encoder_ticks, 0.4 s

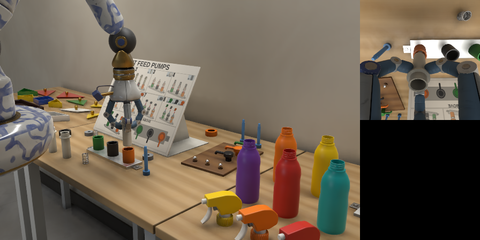R joints -12 32 -28 127 33 28 -101, 413 -74 108, 0 0 -100, 51 86 0, 21, tips 0 -21 132, 15 8 131, -15 8 131. Torso joints 585. Base. Camera -227 -952 435, 67 69 -27, 71 -70 -1
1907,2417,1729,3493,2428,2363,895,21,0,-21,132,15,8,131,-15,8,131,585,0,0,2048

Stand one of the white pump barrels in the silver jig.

1911,2436,1739,3484,2434,2357,896,6,0,-16,130,9,5,128,-9,5,128,585,0,0,2048
